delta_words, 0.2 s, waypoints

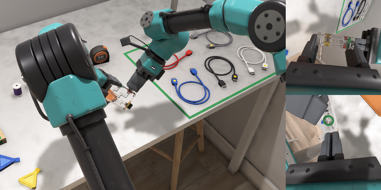R 50 838 873, -53 76 -38, -6 41 91, 3. L -24 841 847, 60 64 48, 52 -77 38, 60. Camera 990, 7 71 70, 100 -9 0

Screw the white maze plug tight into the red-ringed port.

R right 0 tipnear 14 cw 19 tipright 10 close 3 L right 0 tipaway 0 close 10
